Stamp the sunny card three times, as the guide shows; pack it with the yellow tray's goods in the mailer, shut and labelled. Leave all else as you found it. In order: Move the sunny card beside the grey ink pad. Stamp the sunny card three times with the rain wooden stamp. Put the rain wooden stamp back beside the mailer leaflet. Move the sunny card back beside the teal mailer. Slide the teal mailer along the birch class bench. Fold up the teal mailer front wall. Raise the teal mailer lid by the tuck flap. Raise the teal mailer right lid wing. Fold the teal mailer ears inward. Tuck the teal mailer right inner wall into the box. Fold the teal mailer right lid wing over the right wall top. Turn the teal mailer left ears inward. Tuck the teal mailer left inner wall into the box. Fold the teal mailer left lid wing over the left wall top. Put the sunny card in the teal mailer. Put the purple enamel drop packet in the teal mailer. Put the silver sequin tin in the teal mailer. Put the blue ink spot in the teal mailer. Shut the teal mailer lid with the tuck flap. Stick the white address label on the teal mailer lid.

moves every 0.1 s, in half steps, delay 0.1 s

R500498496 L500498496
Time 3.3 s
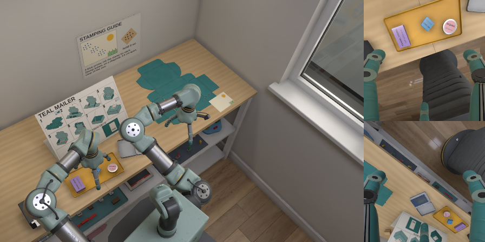C553 R539813472500600500436500423142t500418647i571541647m429541647e484768432 L443830421500600500565500576142t500582647i571459647m429459647e415772356

B500497498
B501490493
B503480486
B504470478
R510502510 B505460472
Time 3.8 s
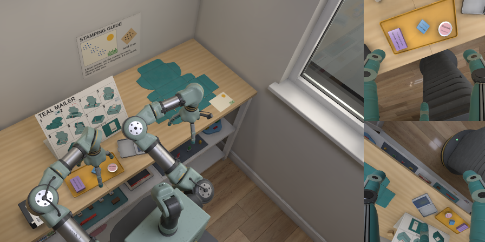C553 R544812474501600500434501425142t500418647i571541647m429541647e487768436 L447830426500600501566499575142t500582647i571459647m429459647e417772361

B505451466
B506443460
B506438456
L504496498 B507434453
R502498498 B507431452
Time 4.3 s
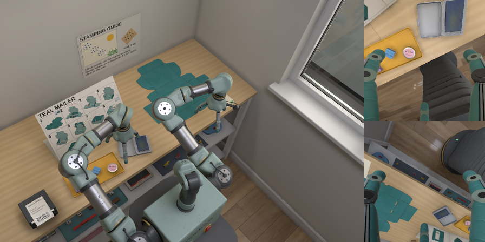C553 R578813494500600500425500434142t500418647i571541647m429541647e514767461 L475830458500600500576500565142t500582647i571459647m429459647e435772394

B507430451
B506431452
B506434453
B506439456
B506445460
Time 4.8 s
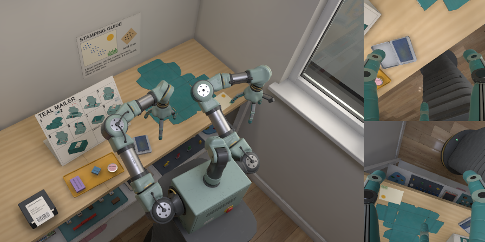C553 R624813510500600499415500448142t500418647i571541647m429541647e554767488 L517830492500600500586500552142t500582647i571459647m429459647e466772436

B506452466
B505460472
B504470479
B502480486
hold
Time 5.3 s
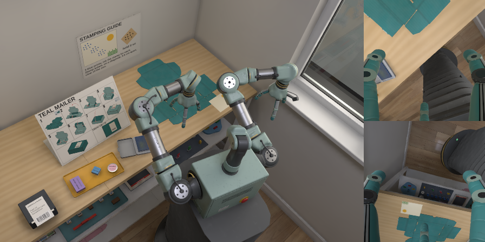C553 R653813517500600499410500457142t500418647i571541647m429541647e583767502 L544830510500600500590501543142t500582647i571459647m429459647e490772461

hold
hold
hold
hold
hold
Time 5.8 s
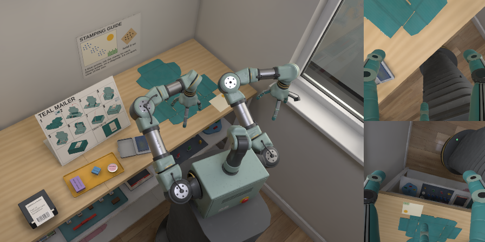C553 R653813516501600500410500457142t500418647i571541647m429541647e586767504 L544830510500600500591500542142t500582647i571459647m429459647e492772463

hold
hold
hold
hold
hold
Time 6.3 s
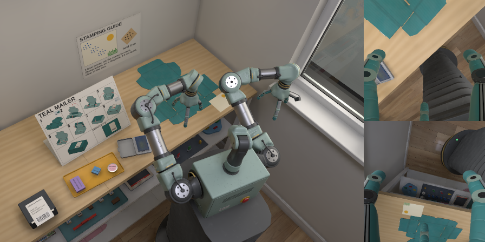C553 R654813516500600500410500457142t500418647i571541647m429541647e587768504 L545830510500600500591500542142t500582647i571459647m429459647e493772463

hold
hold
R500498496
R502498492498502500500
R504500488494502498500
R505500484490504498500
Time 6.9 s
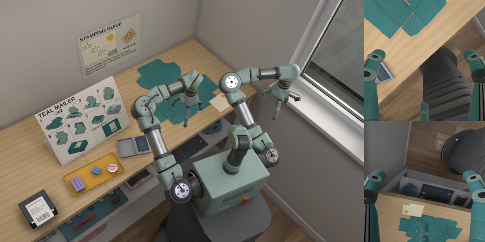C553 R654813516500600499409500458142t500418647i571541647m429541647e587768504 L545830510500600500591500542142t500582647i571459647m429459647e493772463

R509502480486506497500e503522516
R511504474484508497500e505528520
R513504466480510495500e505536524
R515504461476512493500e507536524
R516500455472514493500e509540526
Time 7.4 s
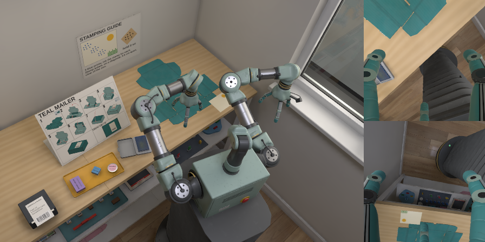C553 R656814512502599489408498462142t500418647i571541647m429541647e588771507 L545830510500600500591500542142t500582647i571459647m429459647e493772463

R516498451468516491500e513544528
R516496447464518491500e513550530
R516490443462520489500e517554531
R514486441458524488500e519560533
R510480440455526486500e519564531
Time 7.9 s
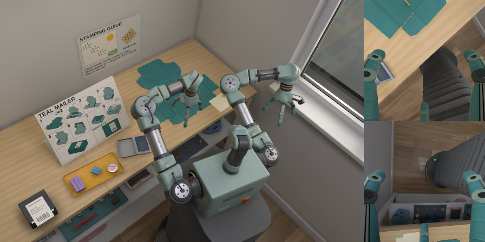C553 R660814501506593465403497475142t500418647i571541647m429541647e591780513 L545830510500600500591500542142t500582647i571459647m429459647e493772463

R506474440451530484500e523570531
R502466440449532482500e523574529
R496460442447534480500e529580529
R490454446447538478500e531582527
R482448453445540474500e537588525
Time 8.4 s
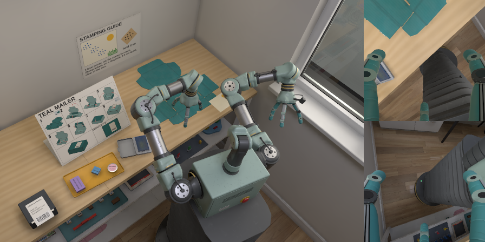C553 R661808487506574433400505497142t500418647i571541647m429541647e596795520 L545830510500600500591500542142t500582647i571459647m429459647e493772463

R473442463443544470500e539592521
R463440473441546468500e541596517
R451440484441548464500e546594512
R442442496441550460500e546598506
R432446510440550454500e554596502
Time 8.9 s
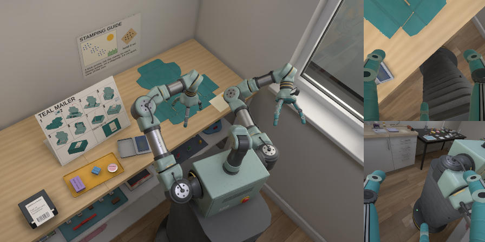C553 R655795480492540409408532522142t500418647i571541647m429541647e606815525 L545830510500600500591500542142t500582647i571459647m429459647e493772463

R425452527438552450500e558598496
R417462543438554446500e566598492
R408474559438556440500e576600485
R399490576438558432500e589596481
R389508594437560422500
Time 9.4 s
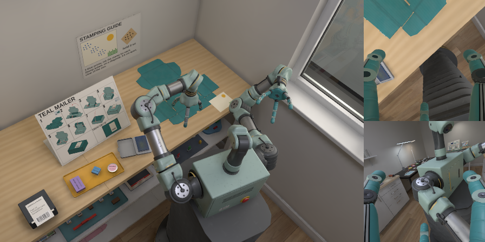C553 R637785487464505407440575528142t500418647i571541647m429541647e619835524 L545830510500600500591500542142t500582647i571459647m429459647e492772463

R390528606441558416500
R400546608451552418500
R416558601463542423500
R431564591474536433500e623494480
R441568580482530441500e609480482
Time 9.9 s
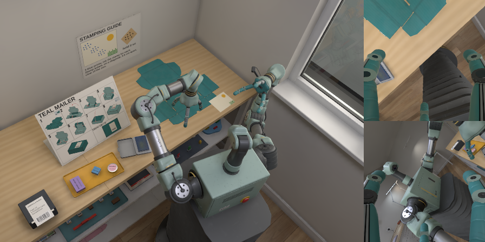C553 R612793512430506429508600501142t500418647i571541647m429541647e648849518 L545830510500600500591500542142t500582647i571459647m429459647e492772463

R449570572488526446500e594468487
R450572564494522452500e570460493
R450570558502516458500e550454500
R446566548509510466500e530452507
R441558540515504471500e512450514
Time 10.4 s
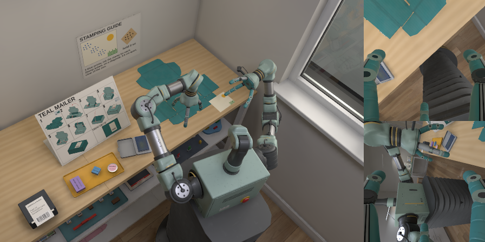C553 R602808526425528439541591491142t500418647i571541647m429541647e662843517 L545830510500600500591500542142t500582647i571459647m429459647e492772463

R437552534521502473500e497448518
R439546530525498477500e489446520
R443544526527496477500e485444521
R449544526527494479500e481446521
R455544528527494477500e479446519
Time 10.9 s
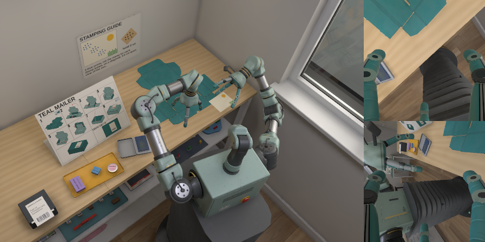C553 R588823535434553446560580505142t500418647i571541647m429541647e661830521 L545830510500600500591500542142t500582647i571459647m429459647e492772463

R465544529529492477500e479446517
R475544531529494477500e483446515
R485544533529494477500e488446510
R493544536527494477500e488446508
R501542538527494477500e490446506
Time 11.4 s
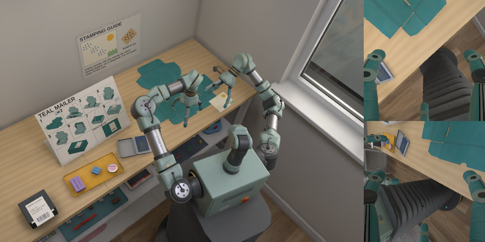C553 R582833542447571455570567523142t500418647i571541647m429541647e659820523 L545830510500600500591500542142t500582647i571459647m429459647e492772463

R509540540527494477500e488450506
R517536541527494477500e490454504 Le504502504
R523532541525494477500e492456502 Le502502502
R529528541525494477500e490458502
R533526541523496479500e494460500
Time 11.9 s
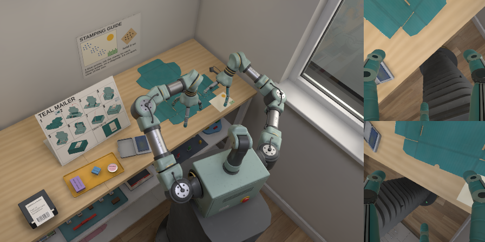C553 R585842552462587468579548538142t500418647i571541647m429541647e658809524 L545830510500600500591500542142t500582647i571459647m429459647e492772463

R539522541523496479500e494460500
R543518540519496479500e494460498
R545512538519496479500e494464498
R545508536517496481500e492468500
R545508534517496481500e494470498
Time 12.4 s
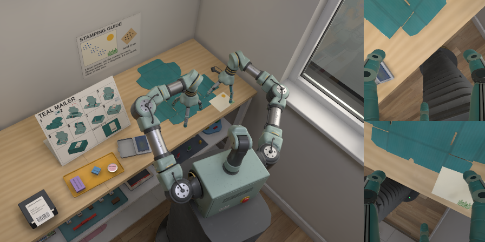C553 R594848562477596482583529547142t500418647i571541647m429541647e658801524 L545830510500600500591500542142t500582647i571459647m429459647e493772463

R545504532515496483500e496476498
R543502528515496483500e496476498
R541500527513498486500e496480498
R539498523511498486500e494480498
R537496521510498488500e494482498
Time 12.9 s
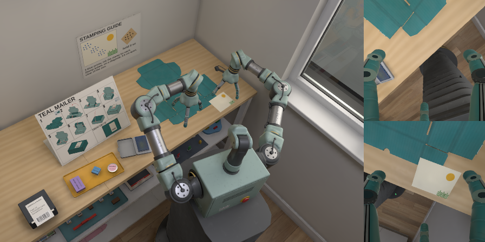C553 R604850570490599493584512552142t500418647i571541647m429541647e659795523 L545830510500600500591500542142t500582647i571459647m429459647e492772463

R533494517508498490500e494484498
R528496513508500490500e494488500
R522496509506500492500e494492500
R516496507506500494500e492494502
R512496504504498496500
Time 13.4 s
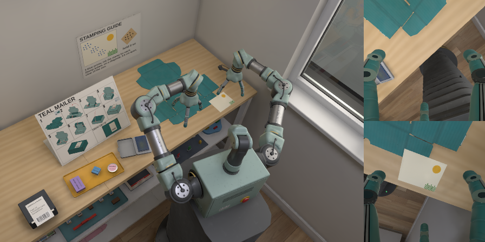C553 R612850575498600498585502553142t500418647i571541647m429541647e659791522 L545830510500600500591500542142t500582647i571459647m429459647e492772463

hold
R504496498
hold
hold
hold
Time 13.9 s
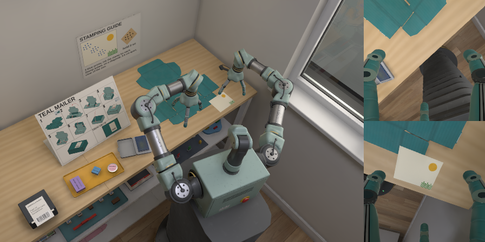C553 R613849576500600500584500554142t500418647i571541647m429541647e659790521 L545830510500600500591500542142t500582647i571459647m429459647e492772463

hold
R498496496
R498494494
R498494492
hold
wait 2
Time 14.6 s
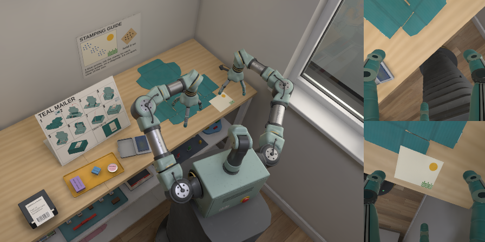C553 R613849575500600500584500554142t500418647i571541647m429541647e660790521 L545830510500600500591500542142t500582647i571459647m429459647e492772463

Rt500503500i497498500m503498500
Rt500501500i493496502m507496502
Rt500502500i480488506m520488506
Rt500503500i480488505m520488505
Ri480488504m520488504
Rt500504500i479488501m521488501
Rt500505500i479488499m521488499
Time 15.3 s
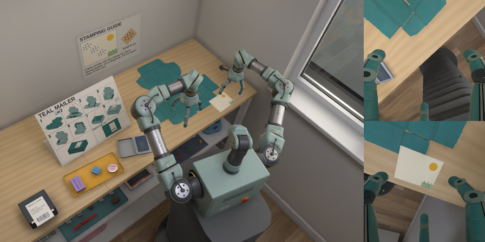C553 R613849575500600500584500554109t500423647i548527652m452527652e660790521 L545830510500600500591500542142t500582647i571459647m429459647e492772463

Rt500506500i480489498m520489498
Rt500509500i480489496m520489496
Rt500511500i482490496m518490496
Ri485491496m515491496
Rm509495497
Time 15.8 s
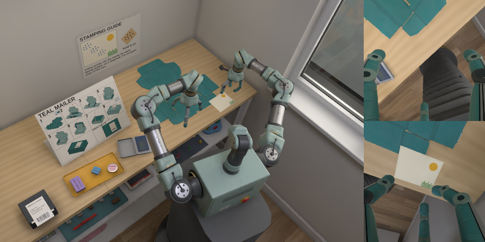C553 R613849575500600500584500554056t500435647i518511649m482511649e660790521 L545830510500600500591500542142t500582647i571459647m429459647e492772463

hold
R498502498500498500500i498499499 L494498492
R494528506500484498500 L467500469500494500500
R491562516502470498500 L436504440500488500500
R489588524502458498500 L411506419500484500500
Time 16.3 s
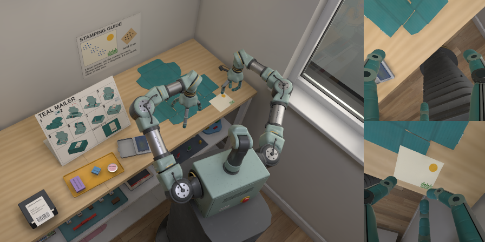C553 R613852576500600500582500558044t500438647i512507647m488507647e659791521 L543831508500600500590500544142t500582647i571459647m429459647e491772462

R489594526502456498500 L403508413500484500500
R493588518502466498500 L403508413500484500500
R496576510502478498500 L405508413500484500500
R500554502 L405508413500484500500
R500534498 L405506411498484500500
